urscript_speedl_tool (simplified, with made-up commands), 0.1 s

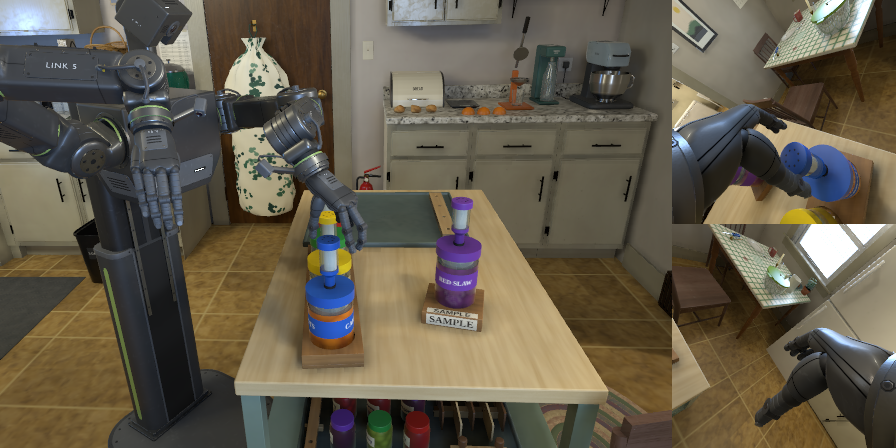R -249 262 686, 0 100 0, 32 0 -95, 81, tips 13 -10 103, 18 89 104, 3 90 105, -11 90 102, -24 88 86. L -12 359 770, 0 100 0, -82 0 58, 78, tips 12 7 104, 20 -82 106, 5 -86 105, -8 -34 56, -18 -32 50. Base. Camera 1447, -1 39 92, 100 2 0

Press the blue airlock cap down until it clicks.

right: speedl(in_tool([0.000, 0.000, 0.000, 0.00, 0.00, 0.00]), a=5)
right: rq_move(0)
right: set_thumb([0.000, 0.000, 0.000])
right: set_index([0.000, 0.000, 0.000])
right: set_middle([0.000, 0.000, 0.000])
right: set_ring([0.000, 0.000, 0.000])
right: set_little([0.000, 0.000, 0.000])
left: speedl(in_tool([0.004, -0.021, 0.009, 0.00, 0.00, 0.00]), a=5)
left: rq_move(8)
left: set_thumb([0.000, 0.000, 0.000])
left: set_index([0.000, 0.000, 0.000])
left: set_middle([0.000, 0.000, 0.000])
left: set_ring([0.000, 0.000, 0.000])
left: set_little([0.000, 0.000, 0.000])
set_base([0.000, 0.000, 0.00])
